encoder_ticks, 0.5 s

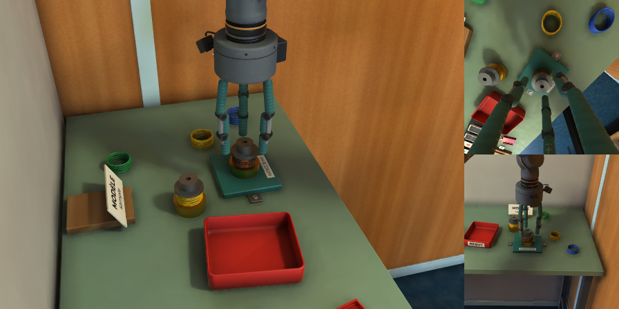R joints 25 8 55 86 -11 44 149, 563 -297 78, 0 0 -100, -23 -97 0, 60. Torso joints 883. Camera 761 396 580, -20 -78 -59, -97 25 0
2331,2139,2678,3030,1919,2554,3740,60,883

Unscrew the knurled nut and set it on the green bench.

2329,2142,2677,3042,1923,2540,3742,20,883
